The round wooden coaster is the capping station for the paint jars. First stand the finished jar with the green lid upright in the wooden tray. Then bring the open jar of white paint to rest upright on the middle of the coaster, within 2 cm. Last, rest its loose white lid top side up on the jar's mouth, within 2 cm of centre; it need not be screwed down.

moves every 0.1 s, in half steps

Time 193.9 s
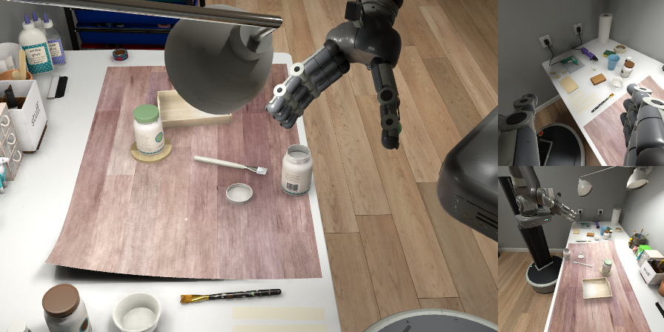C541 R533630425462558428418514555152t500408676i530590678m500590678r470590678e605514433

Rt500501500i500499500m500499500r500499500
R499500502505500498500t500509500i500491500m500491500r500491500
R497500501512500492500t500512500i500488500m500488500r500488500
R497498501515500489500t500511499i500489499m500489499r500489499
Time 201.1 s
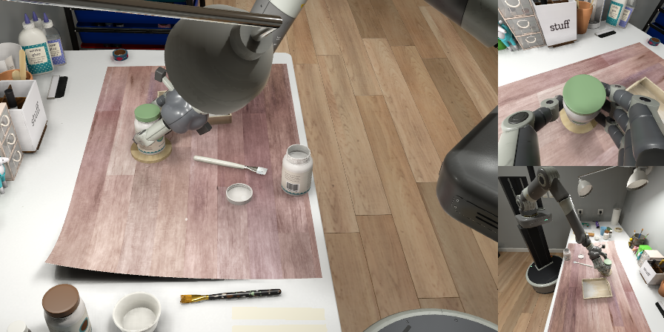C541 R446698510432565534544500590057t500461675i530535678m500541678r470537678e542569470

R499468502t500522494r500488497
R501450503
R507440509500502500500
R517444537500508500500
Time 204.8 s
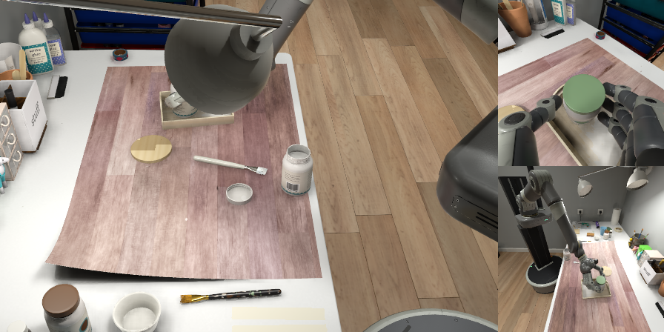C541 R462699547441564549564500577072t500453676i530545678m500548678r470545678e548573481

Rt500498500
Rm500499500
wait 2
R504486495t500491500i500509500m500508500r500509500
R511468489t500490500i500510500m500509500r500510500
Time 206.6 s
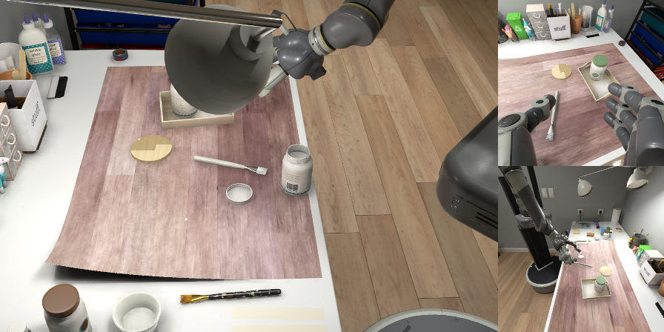C541 R505671514427565522528499596091t500442676i530556678m500556678r470556678e591536481

R587514437497468501500
R587516437498468499500
R584518438498468499500
R584522438497468501500e546506515
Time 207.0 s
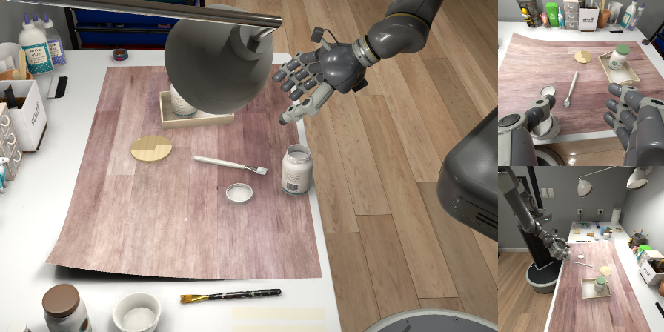C541 R525674500424565504505499600091t500442676i530556678m500556678r470556678e606536485

R584532440498470499500e536514522
R578538442498470499500e532522528
R569542449498474499500
R558544459498478499500
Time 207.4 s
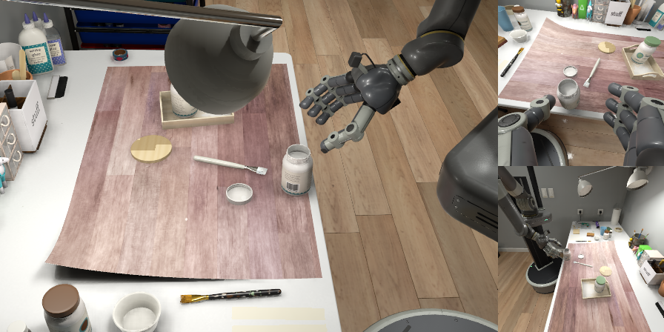C541 R541682488425565489485499599091t500442676i530556678m500556678r470556678e612540490

R541536469498484499500
R526522480498490499500
R514512488
hold
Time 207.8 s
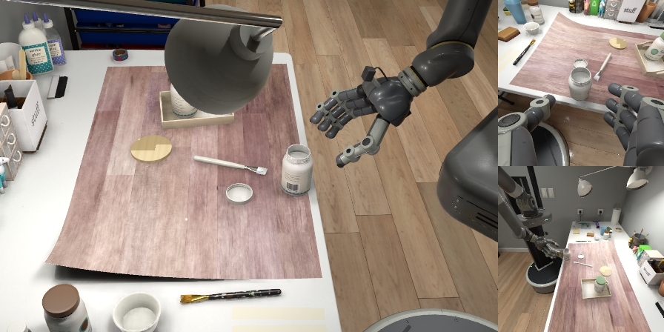C541 R546686484425565484479500598091t500442676i530556678m500556678r470556678e614544494

hold
hold
R488510497
R475522492t500505500i500495500m500496500r500495500
R460534486m500495500
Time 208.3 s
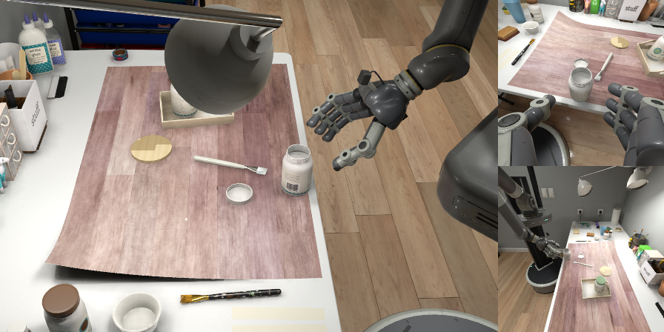C541 R544689484426565484479500598090t500442676i530555678m500556678r470555678e613547497

R452542484t500505500i500495500
R450546486t500503500i500498500m500499500
R453544489t500508500i500496500m500496500r500496500
R462532493t500502500i500498500m500498500r500498500
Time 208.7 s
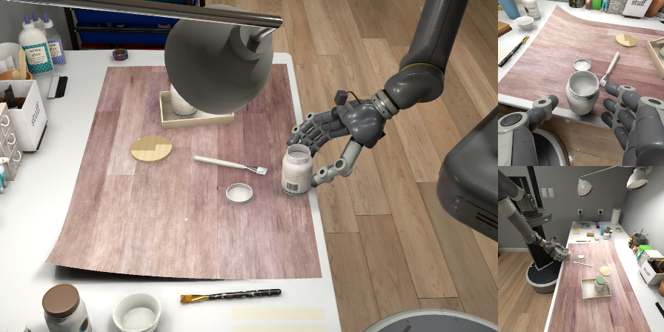C541 R533699480426565483478500598081t500448676i530551678m500552678r470551678e605558504

R474522494t500499500i500500501m500499500r500500501
R486510496t500497500i500501500r500501500
R496502498t500498500
hold
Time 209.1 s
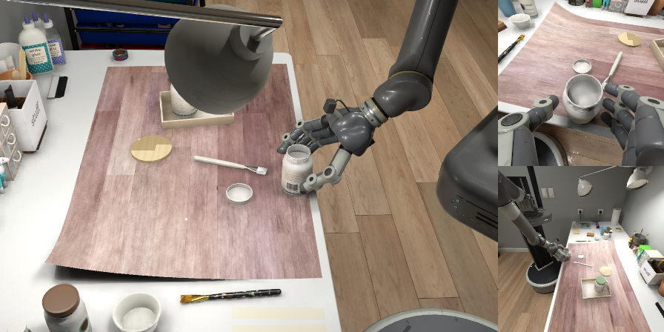C541 R529702480426565484479500598079t500448676i530550678m500550678r470550678e602562506

Rt500504500i500496500m500496500r500496500
Rt500512500i500488500m500488500r500488500
Rt500512500i500488500m500488500r500488500
Rt500512500i500488500m500488500r500488500
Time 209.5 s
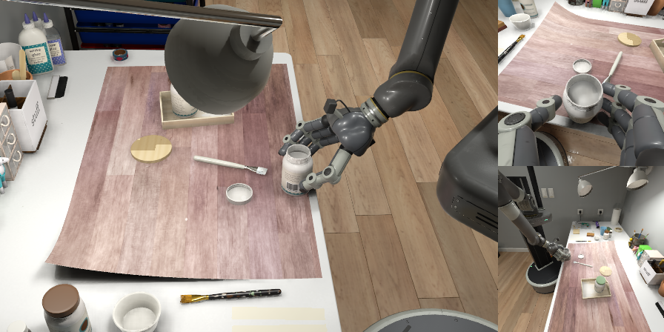C541 R529702480426565484479500598063t500456676i530541678m500542678r470542678e602561506

Rt500501500i500501500m500500499r500501500
Rt500508498i500499499m500496499r500499499
Rt500518495i500494498m500490497r500495498
Rt500523494i500490498m500487498r500490498
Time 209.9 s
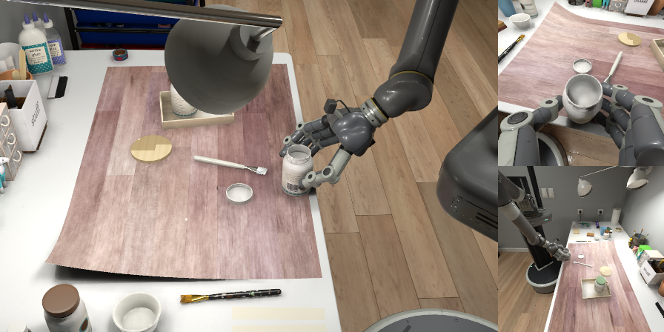C541 R529702479426565484479500598058t500460675i530538677m500542678r470537677e602562506

Rm500486498
Rt500524494i500486498m500480497r500488499
Rr500489498
Rt500524493m500480496r500489498
Rt500525493
R500498500
R500486500
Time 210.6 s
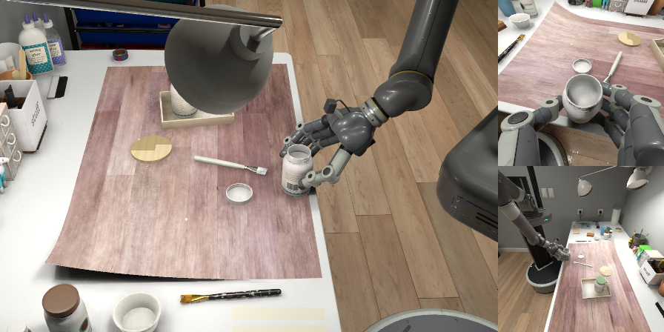C541 R529702480426565484479500598057t500461675i530537678m500541678r470535677e602561506

R497470501
R484458506500506500500
R465452511500514500500t500524493r500491498
R438464520500522500500e466472473
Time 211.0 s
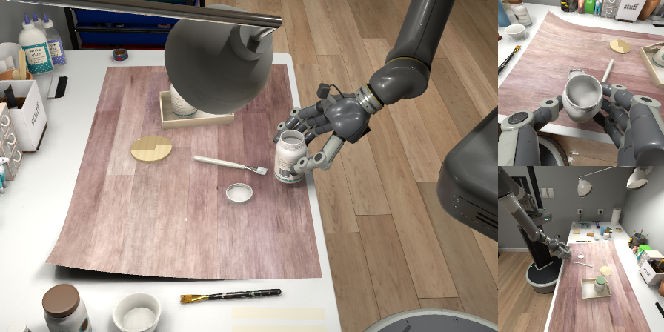C541 R523693482425565489486500599057t500460675i530537678m500541678r470535677e602554501

R417482528500530500500e442490478
R407492531500534500500e429504479
R406494532502534501500e422504474
R406494532502534501500e418504468
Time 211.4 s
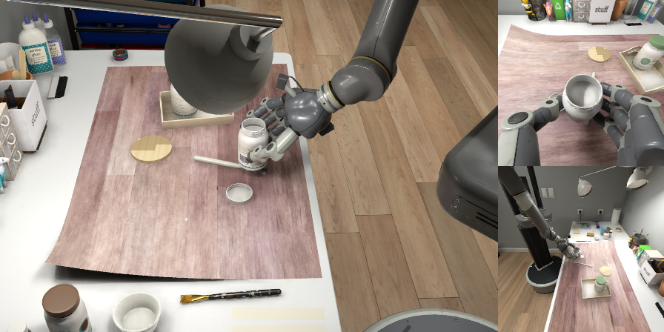C541 R503691489425565508511501599057t500460675i530537678m500541678r470535677e587552496

R406496532502536501500e416504463
R406496532502536501500e416506458
R406496532502536501500e416508452
R406496532502536501500e416510446
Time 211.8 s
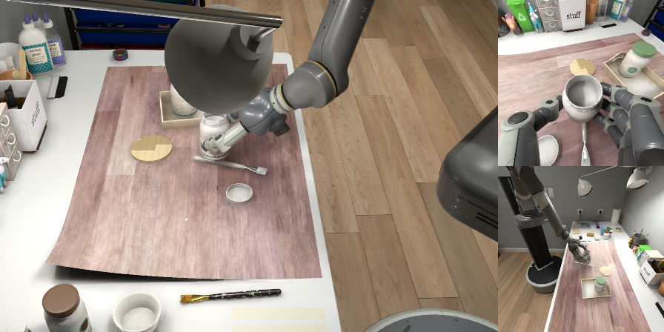C541 R482691497429565528537501593057t500460675i530537678m500541678r470535677e570554487

R406496532503536499500e417512439
R406496534503536499500e417514433
R404494534502534501500e419520429
R406494532502534501500e420526426
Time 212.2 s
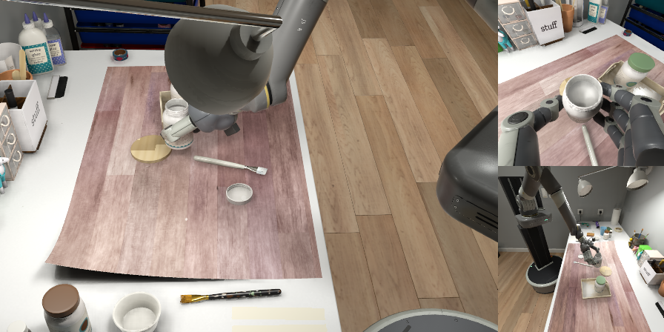C541 R461690504439565545560501580057t500460675i530537678m500541678r470535677e552558474

R409496531503534499500e423534425
R419504527503530499500
R436512519500524500500
R465518511502514501500
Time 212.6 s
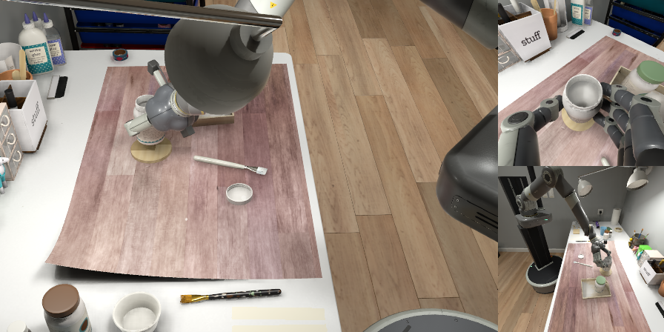C541 R445693509450565556575501566057t500460675i530537678m500541678r470535677e538566460

R490522504
R503514503
R501502503t500523494m500482496
hold
hold
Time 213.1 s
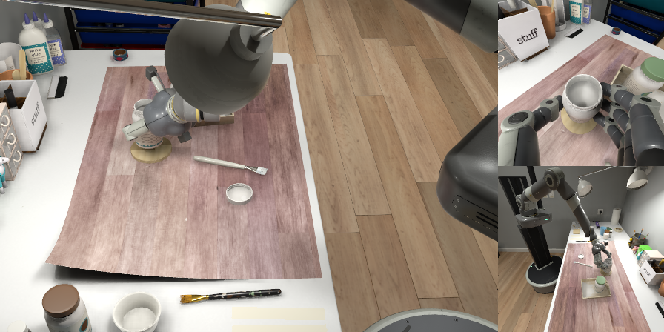C541 R445695510450565558575500566057t500460675i530537678m500541678r470535677e536570460

R500508500
R502518501
R502520501
R500514500
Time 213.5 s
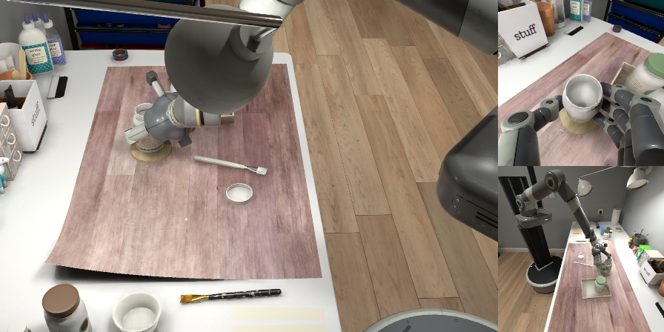C541 R445699510450565558575500566057t500460675i530537678m500541678r470535677e535573460

hold
hold
hold
hold
R500500500t500519496i500494499m500482497r500494499
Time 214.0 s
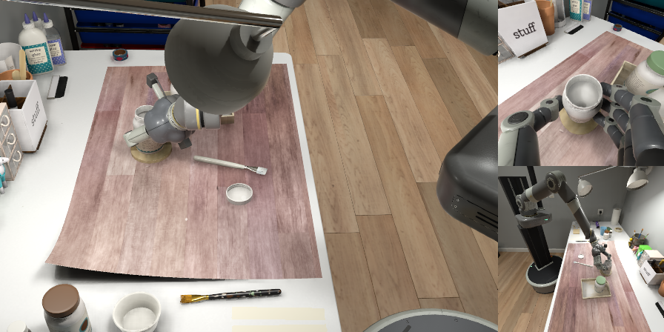C541 R445700510450565558575500566057t500460675i530537678m500541678r470535677e535573460

Rt500510500i500503502m500491500r500502501
Rt500490507i500536503m500513505r500536504
Rt500463505i500562495m500536503r500573492
R502500501t500450500i500570484m500544499r500572485
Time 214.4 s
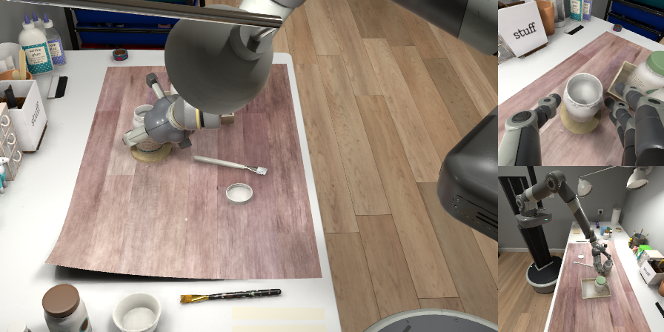C541 R445700510450565558575500566099t500442682i530582680m500564683r470585679e535573460

Ri500554477m500531496r500553477
Ri500524486m500518496
Rt500489496i500514489m500508497r500513490
Rt500492497r500506495
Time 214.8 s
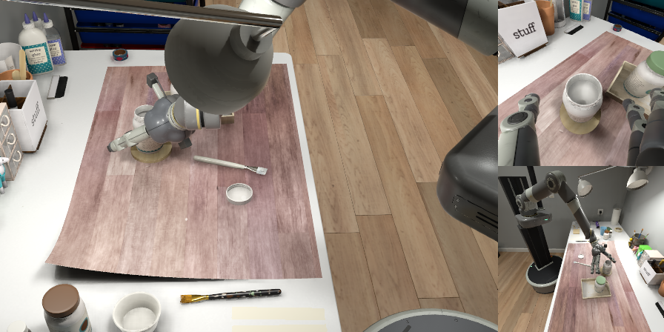C541 R445700510450565558575500566152t500411677i530621660m500589678r470622659e535573460

R501498498498500499500t500500498m500497499
R508490492494498500500t500510499m500488500
R514480486489496500500m500488500r500501499
R524464480485492500500t500510499m500489500
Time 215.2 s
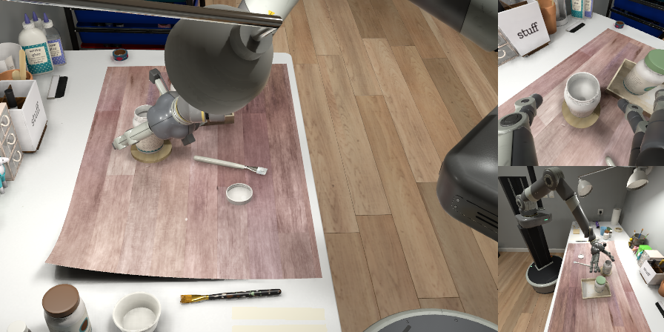C541 R447697508449568553574504567136t500418676i530624657m500578678r470624657e537570462

R530454469478488500500t500508499m500489499
R536448465473488497500t500507500m500489500
R540450462469486496500t500507500m500488500
R537462468467486497500t500507500m500488500
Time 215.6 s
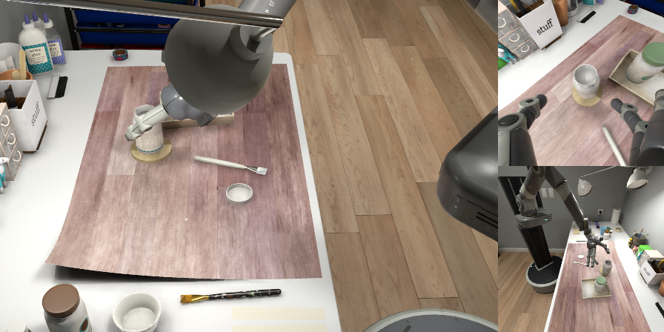C541 R455686499446577533567517572114t500427676i530624657m500564678r470625657e549555466

R537476474465486496500t500508500m500488500
R534488480464488494500t500508499m500488500
R534498482464488494500t500508499m500488500
R536504480464490492500t500509500m500495500
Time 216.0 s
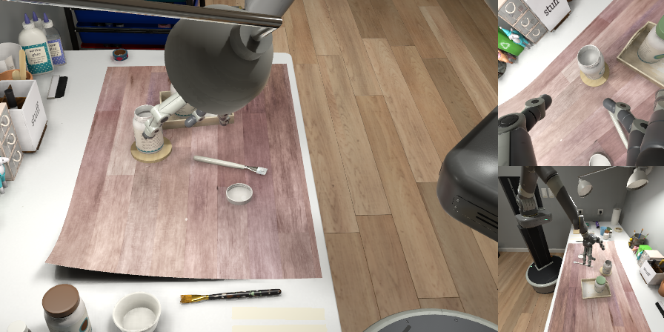C541 R463684494448585507562533571091t500436676i530625657m500550678r470625657e558549470

R540508482469494487500t500509500m500495500
R540512478474498480500t500510500m500497500
R539516475478502474500t500510500
R538518477483506469500t500510500m500498500
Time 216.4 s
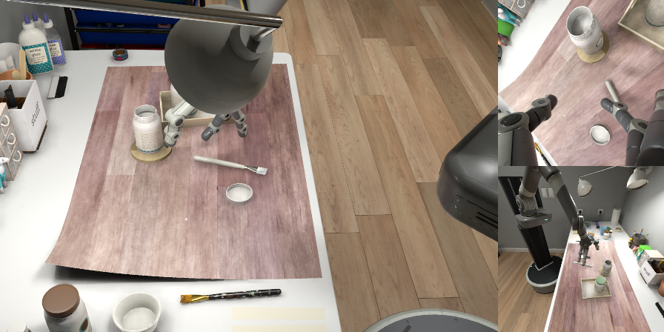C541 R472687489461592491568535564077t500446676i530625657m500547678r470625657e554548463

R537518479486510466500t500501500i500499500m500494500r500499501
R535518478488512467500t500508499i500495504m500482497r500495505
R533518479487512469500t500502500i500501500m500498500r500500501
R534518480485512468500t500503500m500505500r500501499
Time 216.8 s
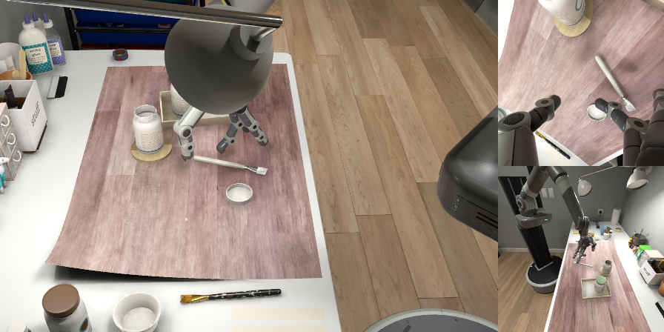C541 R481691484483597483581524554063t500451676i530623658m500538677r470623658e545551453

R534518482484512470500
R534518482484514472500t500501500r500502498
R534518482482514471500r500504497
R531518483481514473500
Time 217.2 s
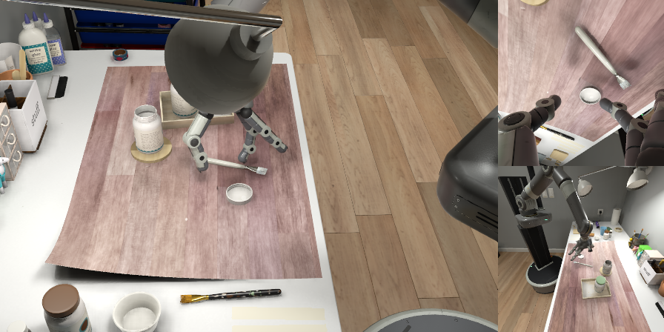C541 R489695479502596471590511542070t500452676i530624657m500545678r470624658e540558451

R531520483482516475500r500502498
R528516484482514480500
R522512488483512484500
R516510492488508488500
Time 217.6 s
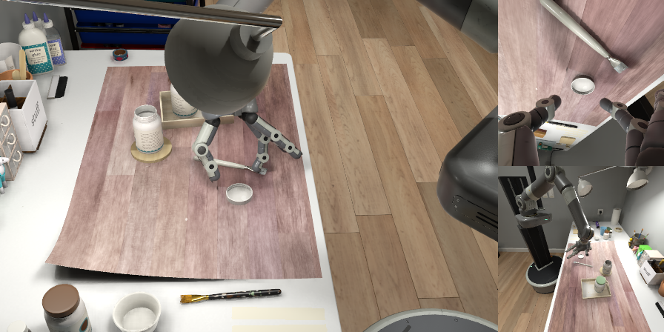C541 R495698476512591459595502532070t500452676i530624657m500545678r470625657e537565455

R511508494492504492500
R506504496495502496500
hold
hold
